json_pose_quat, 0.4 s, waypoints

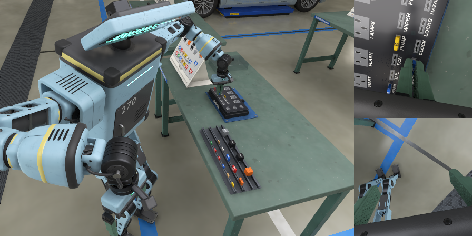R 372 -425 332, 0 0 -100, 0 -100 0, 110. L 263 612 71, 0 0 -100, -72 -70 0, 4. Base. Camera 633 -694 952, -34 69 -64, 88 47 4
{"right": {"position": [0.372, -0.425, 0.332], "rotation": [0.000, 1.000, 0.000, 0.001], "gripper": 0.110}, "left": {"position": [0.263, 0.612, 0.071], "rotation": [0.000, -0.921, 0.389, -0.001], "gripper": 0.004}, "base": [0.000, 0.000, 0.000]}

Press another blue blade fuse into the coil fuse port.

{"left": {"position": [0.263, 0.612, 0.056], "rotation": [0.001, -0.921, 0.389, -0.001], "gripper": 0.000}}
